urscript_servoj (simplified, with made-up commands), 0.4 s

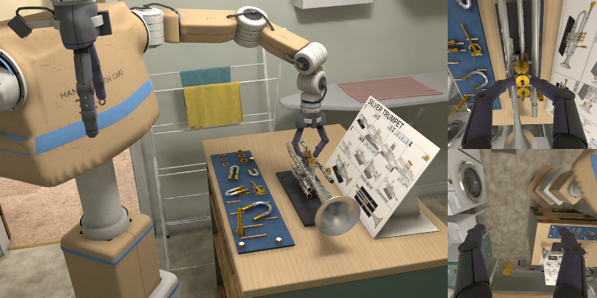R joints 163 27 -124 106 -84 61 27, 297 -259 569, 0 0 -100, -57 82 0, 126, tips 0 -74 146, 0 74 147. L joints 85 45 -114 59 -65 10 -40, 432 472 157, -1 0 -100, 84 54 0, 23, tips 0 20 145, 0 -19 146. Torso joints 717. Base. Camera 728 -716 784, -40 80 -44, 91 42 -6
right: servoj([2.8381, 0.4680, -2.1633, 1.8450, -1.4638, 1.0566, 0.4797])
right: rq_move(0)
right: set_thumb([0.000, -0.074, 0.146])
right: set_index([0.000, 0.074, 0.147])
left: servoj([1.4905, 0.7919, -1.9834, 1.0370, -1.1355, 0.1798, -0.6974])
left: rq_move(209)
left: set_thumb([0.000, 0.020, 0.145])
left: set_index([0.000, -0.019, 0.146])
set_torso([0.717])
set_base([0.000, 0.000, 0.0000])

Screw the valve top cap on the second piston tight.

left: servoj([1.4180, 0.7928, -1.8166, 0.9777, -1.2228, 0.1031, -0.1290])
left: rq_move(208)
left: set_thumb([0.000, 0.019, 0.146])
left: set_index([0.000, -0.021, 0.146])
set_base([0.000, 0.000, -0.0001])
